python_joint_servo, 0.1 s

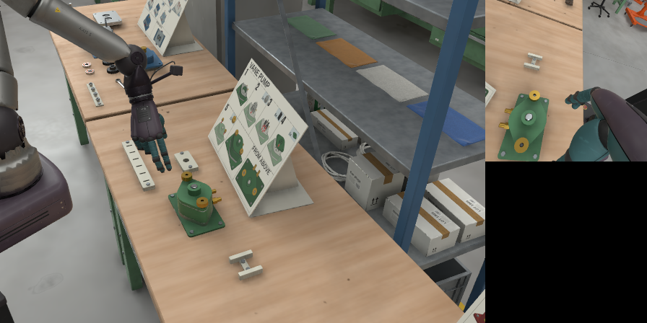R joints -55 53 -57 112 21 50 127, 439 -24 196, 28 -2 -96, -65 -74 -17, 96, tips 15 -12 123, 24 106 124, 6 106 125, -10 40 66, -21 39 59. Torso joints 805. Base. Camera -226 -866 927, 61 53 -59, 66 -75 1
arm.servo_j([-0.954, 0.918, -0.989, 1.958, 0.358, 0.866, 2.224])
arm.gripper.move(0.096)
arm.move_thumb(0.015, -0.012, 0.123)
arm.move_index(0.024, 0.106, 0.124)
arm.move_middle(0.006, 0.106, 0.125)
arm.move_ring(-0.010, 0.040, 0.066)
arm.move_little(-0.021, 0.039, 0.059)
torso.move(0.805)
base.move(0.000, 0.000, 0.000)

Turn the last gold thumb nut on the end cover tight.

arm.servo_j([-0.994, 0.898, -1.008, 2.003, 0.343, 0.818, 2.218])
arm.move_middle(0.007, 0.106, 0.125)
arm.move_little(-0.021, 0.040, 0.060)
